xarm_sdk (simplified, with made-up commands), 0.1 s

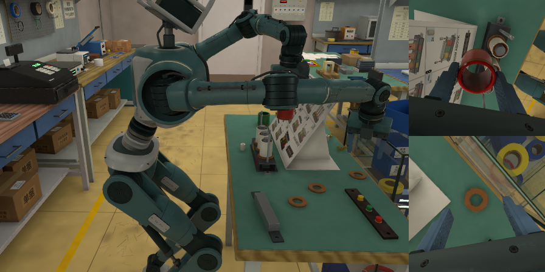R 639 -195 91, 14 23 -96, 86 -51 0, 74. L 407 -103 213, 0 0 -100, -100 1 0, 52. Base. Camera 158 -1161 525, -1 93 -37, 100 1 0
right.set_servo_cartesian([639.1, -194.5, 90.7, -179.8, -15.7, 59.0])
right.set_gripper_position(570)
left.set_servo_cartesian([407.5, -102.8, 212.7, 179.8, -0.1, -90.8])
left.set_gripper_position(399)
base.move(0.0, 0.0, 0.0)

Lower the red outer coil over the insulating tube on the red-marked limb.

right.set_servo_cartesian([639.0, -194.4, 90.9, -179.8, -15.7, 59.1])
left.set_servo_cartesian([403.9, -103.3, 211.7, 179.8, -0.1, -90.8])
left.set_gripper_position(360)
